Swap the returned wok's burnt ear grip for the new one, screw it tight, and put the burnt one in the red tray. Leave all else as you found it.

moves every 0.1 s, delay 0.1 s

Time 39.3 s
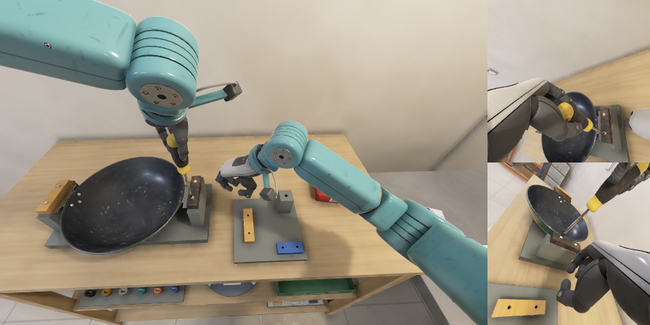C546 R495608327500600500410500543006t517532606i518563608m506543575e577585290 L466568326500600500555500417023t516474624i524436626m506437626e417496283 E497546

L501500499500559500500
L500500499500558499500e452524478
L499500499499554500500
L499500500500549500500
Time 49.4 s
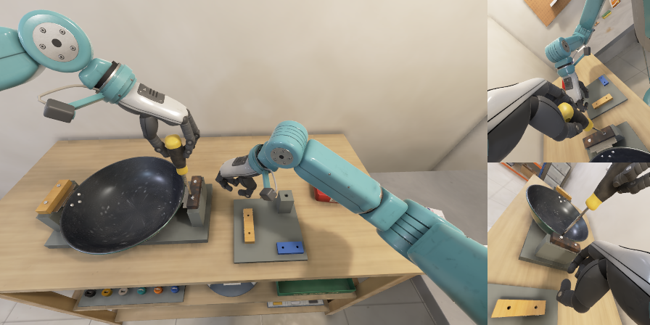C546 R495608327500600500410500543006t517532606i518563608m506543575e578585290 L465568324499600500402499478023t515474624i525436626m506437626e387528277 E497546

L501499499500515500500
hold
L500500500
hold
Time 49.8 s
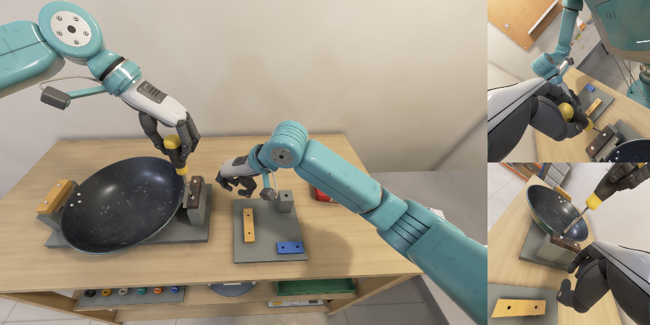C546 R495608327500600500410500543006t517532606i518563608m506543575e578585290 L465568324500600500401500511023t515474624i525436626m506437626e391532282 E497546

hold
L500500501
L500500502
L500504502500499500500
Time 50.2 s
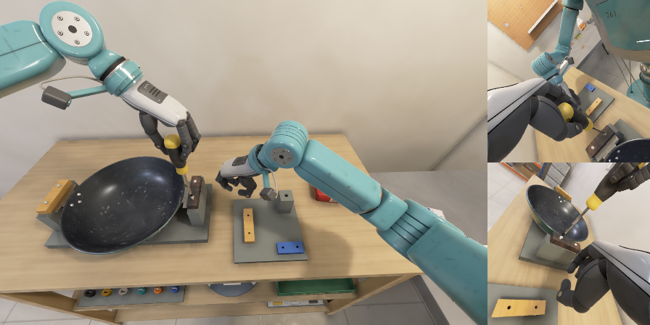C546 R495608327500600500410500543006t517532606i518563608m506543575e578585290 L465568324500600500401500511023t515474624i525436626m506437626e392531282 E497546

L500507501500495500500
L500506501501477500500
L499504500501458501500
L499503500500450500500e482483479
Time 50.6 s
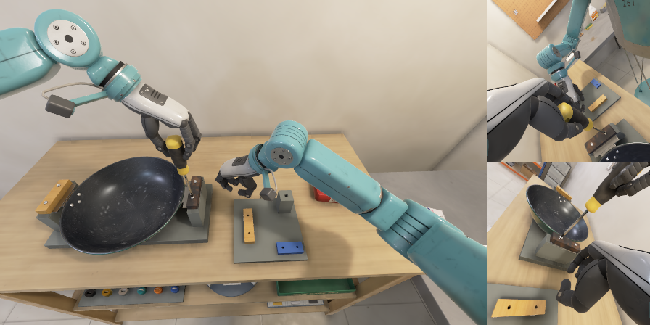C546 R495608327500600500410500543006t517532606i518563608m506543575e577585290 L465569325500600501401500488023t515474624i525436626m506437625e389532280 E497546

L500503501500451499500
L501503501500452499500t504478493i497513496
L500503500500452500500
L500503500500451500500e511493510
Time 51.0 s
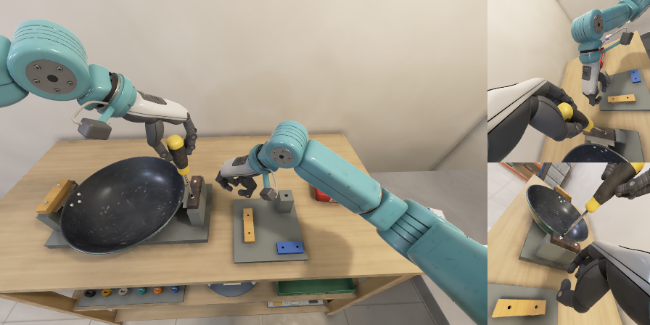C546 R495608327500600500410500543006t517532606i518563608m506543575e578585290 L466569325499600500432500427023t516474624i524436626m506437625e385524274 E497546

L500503501500447500500t504477493m500509496
L500503502500442500500
L499502501500439500500e544480528
L499502501500438501500t503476493i498514496m499509497e549478527
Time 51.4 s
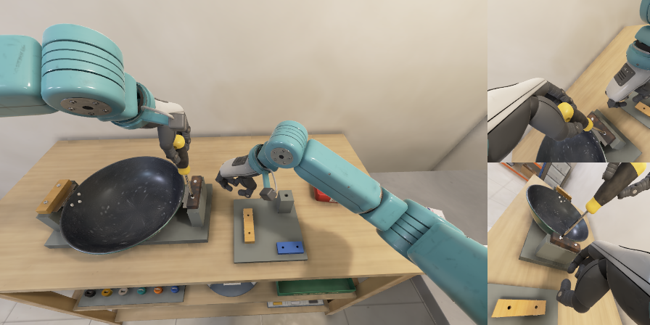C546 R495608327500600500410500543006t517532606i518563608m506543575e578585290 L466569326500600499492499400023t516474624i524436626m506437625e393520280 E497546

L499503500500438501500e555474522
L499503499500439501500e558464512
L498503499500438502500t503477493e562457502
L498502500500438502500e557472502
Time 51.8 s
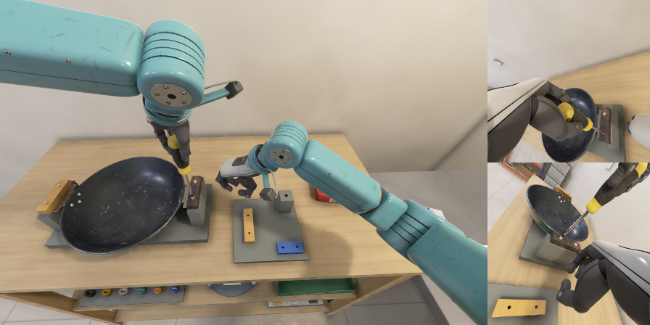C546 R495608327500600500410500543006t517532606i518563608m506543575e577585290 L465569326501600499579499438023t516474624i525436626m506437625e414508289 E497546

L499502500500438501500t503478494i497513496m500508497e545492505
L499502499500439500500t503479494e536502507
L500499499500458500500
L500495499500485500500t502479494
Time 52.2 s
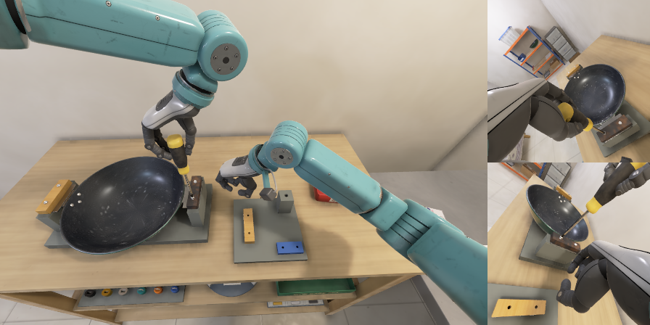C546 R495608327500600500410500543006t517532606i518563608m506543575e578585290 L465569325500600500598500520023t516474624i524436626m506437625e433501290 E497546

L499495500500516500500
L500496501500542500500e484488491
L500499501500556500500e476485487
L501499500500560500500
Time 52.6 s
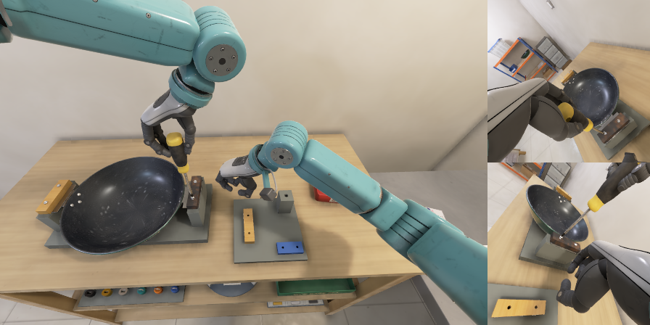C546 R495608327500600500410500543006t517532606i518563608m506543575e577585290 L465568326500600500599499487023t516474624i524436626m506437625e432499289 E497546

L501499500500560500500
L501500500500560500500
L500500500500560500500
L501500500500560500500
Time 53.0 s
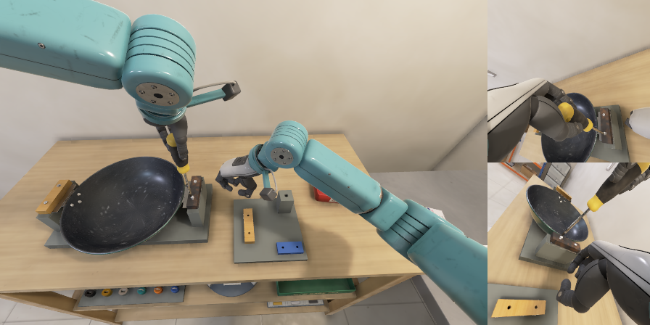C546 R495608327500600500410500543006t517532606i518563608m506543575e578585290 L465568326500600499562500422023t516474624i524436626m506437625e415497283 E497546

L501500499500559500500
L500500499500557500500e454524479
L500500500500553499500
L500500500500549499500
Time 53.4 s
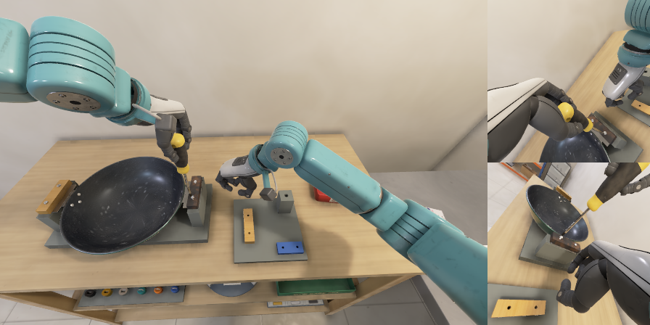C546 R495608327500600500410500543006t517532606i518563608m506543575e578585290 L466568325499600500472500404023t516474624i524436626m506437625e394506274 E497546

L499500500500545500500
L499500500500544500500e489526501
L500500500500545500500e496536511
L500500500500547500500e503548519
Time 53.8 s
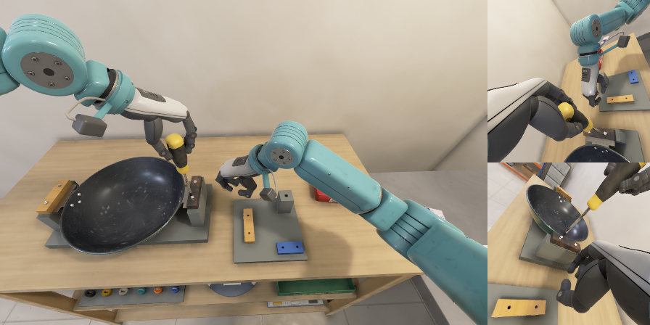C546 R495608327500600500410500543006t517532606i518563608m506543575e578585290 L466568325499600500419500441023t516474624i524436626m506437625e386516272 E497546

L498500500500552500500t501479494
L498501499500551500500
L500499499500532500500
hold
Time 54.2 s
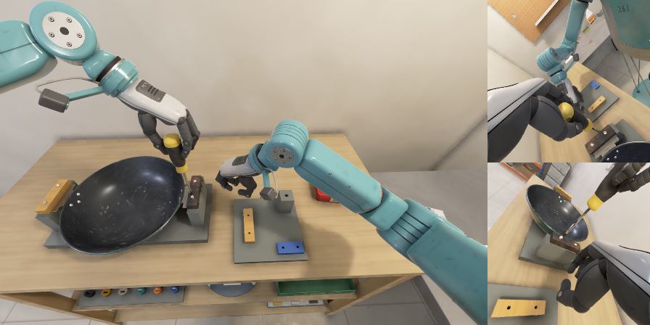C546 R495607327500600500410500543006t517532606i518563608m506543575e578585290 L465567324501600500400500507023t516474624i524436626m506437625e390530280 E497546

hold
hold
L501500499
L501502498
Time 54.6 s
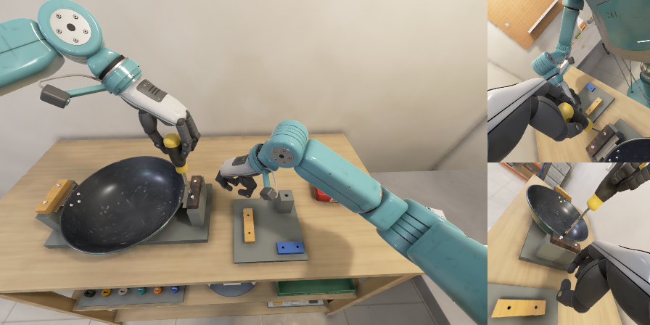C546 R495607327500600500410500543006t517532606i518563608m506543575e578585290 L465567324500600500401500510023t516474624i524436626m506437625e392531282 E497546

L500505498
L500507499500495500500
L500506501500477500500
L501505502500458501500
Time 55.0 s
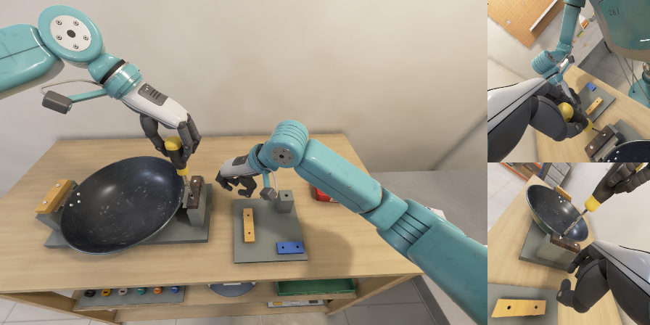C546 R495607327500600500410500543006t517532606i518563608m506543575e577585290 L466568324500600500400500508023t515474624i524436626m506437625e391532281 E497546

L501504501500450500500
L501503501500450499500
L500504502500450500500
L500504502500451500500
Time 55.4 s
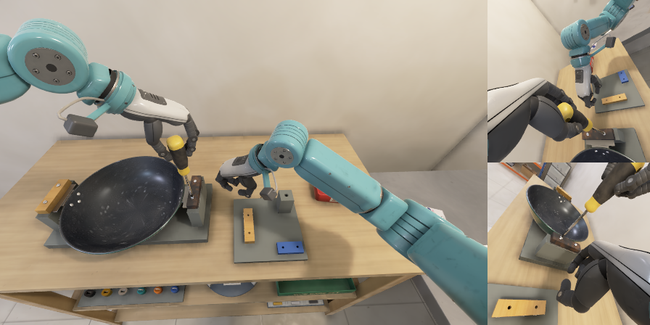C546 R495607327500600500410500543006t517532606i518563608m506543575e578585290 L466569325499600500421500439023t515474624i524436626m506437625e385527274 E497546

L500504502500450500500e512494512
L499504502500446500500
L499504502500442500500
L499504502500439500500e545479528
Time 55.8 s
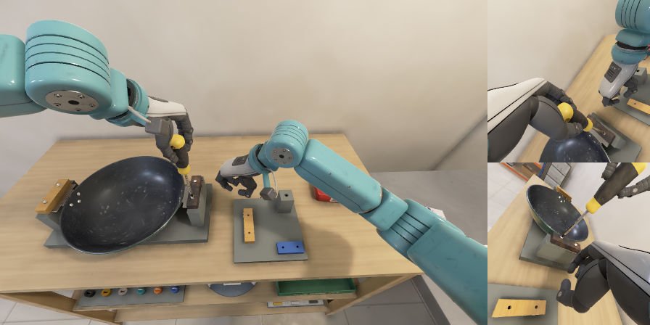C546 R495607327500600500410500543006t517532606i518563608m506543575e578585290 L466569325500600499483499401023t515474624i524436626m506437625e390522278 E497546

L498504501500438501500e551478527
L498504500500438501500e556470520
L498504500500439501500e561457509
L498504500499438501500e561456501
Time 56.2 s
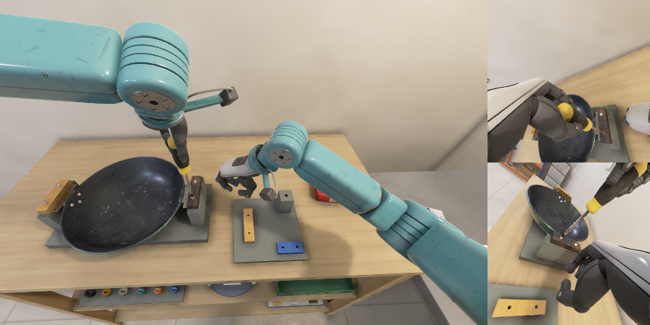C546 R495608327500600500410500543006t517532606i518563608m506543575e577585290 L466569326501600500565499424023t515474624i524436626m506437625e409513288 E497546

L498503499500438501500e556471500
L498503499500438501500
L499503499500440501500e535503507
L500500499499460501500e523498501
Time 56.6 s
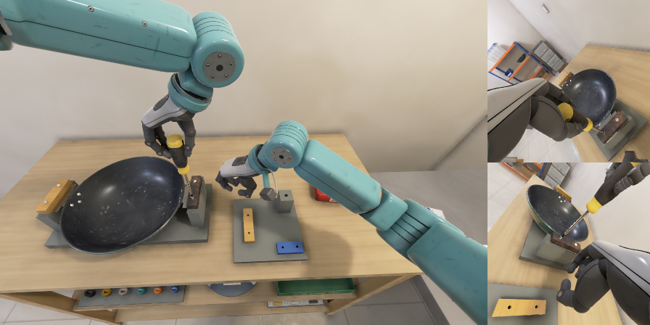C546 R495608327500600500410500543006t517532606i518563608m506543575e577585290 L465569325501600500600499503023t515474624i524436626m506437625e430501289 E497546

L501496499500488500500
L500496500500519500500
L499497501500544500500
L500499501500557500500e473486487
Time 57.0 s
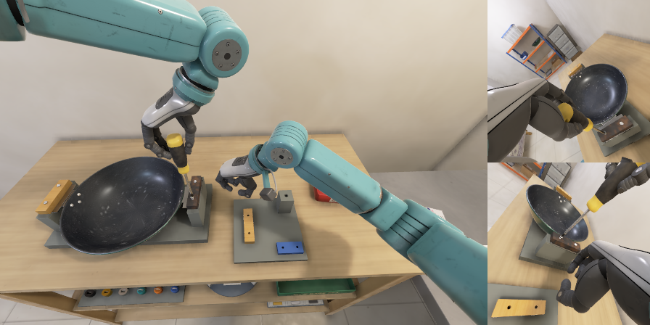C546 R495608327500600500410500543006t517532606i518563608m506543575e578585290 L465568325500600499600500506023t515474624i524436626m506437625e435499289 E497546

L501499501500560500500
L501499501500560500500
L501499500500560500500
L501500500500560500500
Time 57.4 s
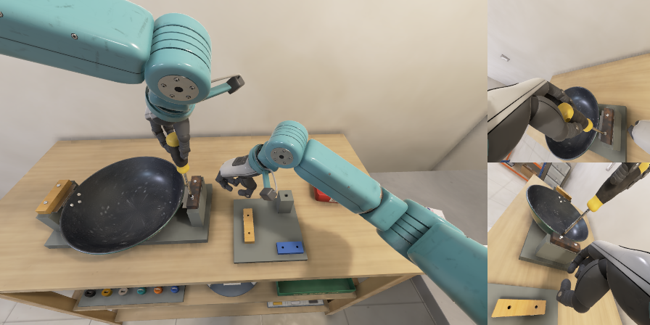C546 R495608327500600500410500543006t517532606i518563608m506543575e577585290 L465568326500600499576500435023t515474624i524436626m506437625e421496284 E497546

L501500499500559500500
L501500499500558500500e448520479
L501500499500558499500
L500500499499554499500
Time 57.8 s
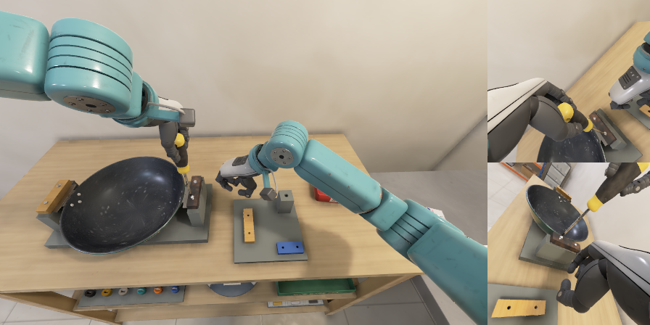C546 R495608327500600500410500543006t517532606i518563608m506543575e578585290 L466568325499600500490500401023t515474624i524436626m506437625e399502276 E497546

L499500500499548500500
L500500500500544500500
L500500500500544499500
L499500500500543499500e493539510
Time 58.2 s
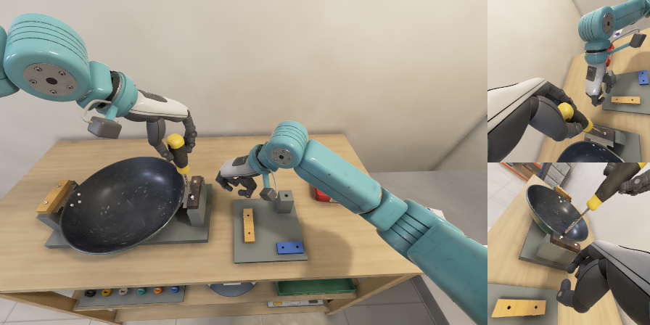C546 R495608327500600500410500543006t517532606i518563608m506543575e578585290 L466568325499600500434499425023t515474624i524436626m506437625e387512271 E497546

Re501500500 L499500499500545500500e501548518
L498501499500552501500e512542524
L499500499500551500500
L500500499500531499500
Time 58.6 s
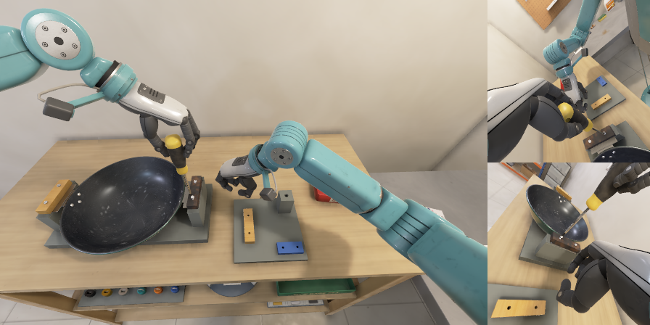C546 R495608327500600500410500543006t517532606i518563608m506543575e578585290 L465568324500600500400500492023t515474624i524436626m506437625e388529277 E497546

L500500499501511500500
hold
hold
L501504500
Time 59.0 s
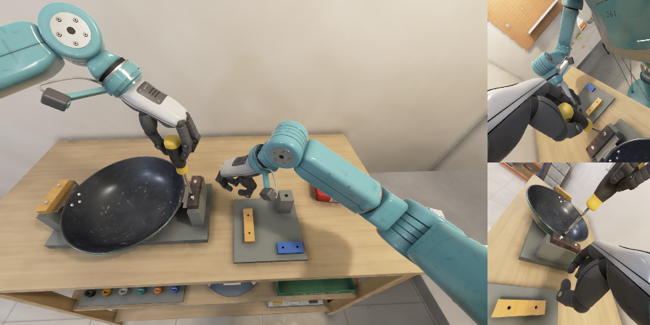C546 R495608327500600500410500543006t517532606i518563608m506543575e578585290 L465568324500600501401500510023t515474624i524436626m506437625e391532281 E497546

L501507500500495500500
L501506501500477501500
L500505502500458501500
L500504501499450500500e483483480
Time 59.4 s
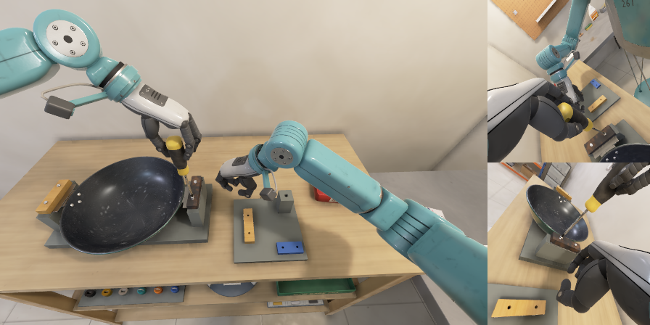C546 R495608327500600500410500543006t517532606i518563608m506543575e578585290 L466569325499600501401499489023t515474624i524436626m506437625e389531280 E497546

L500503501500449499500
L500504502500450500500
L500504502500451500500
L500504502500451500500e511495511
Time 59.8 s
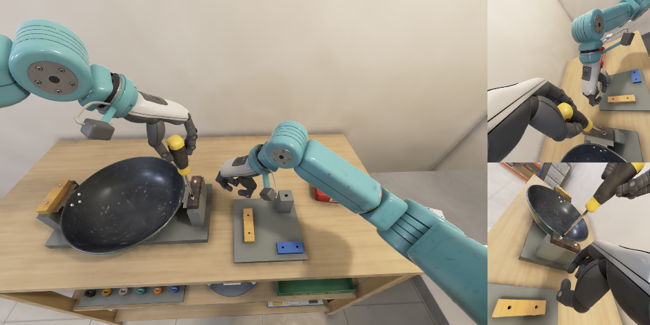C546 R495608327500600500410500543006t517532606i518563608m506543575e578585290 L466569325499600500433499426023t515474624i524436626m506437625e385524274 E497546

L499504501500447500500
L499504502500441500500
L499503502500438500500e544480528
L498503501500438501500e549478526
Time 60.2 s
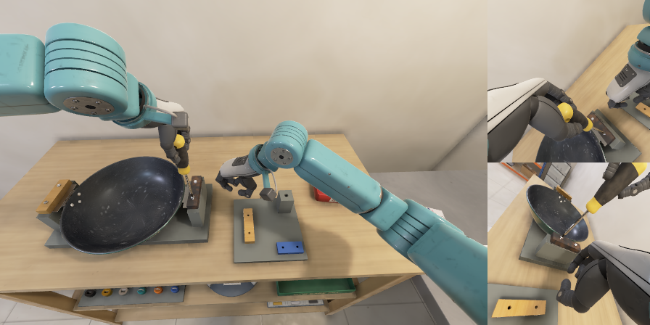C546 R495608327500600500410500543006t517532606i518563608m506543575e578585290 L466569326500600499505499400023t515474624i524436626m506437625e393520281 E497546

L498504500500438501500e553473520
L498504499500439502500e559463511
L498504499500438502500e561458502
L498503499500438501500e553475502
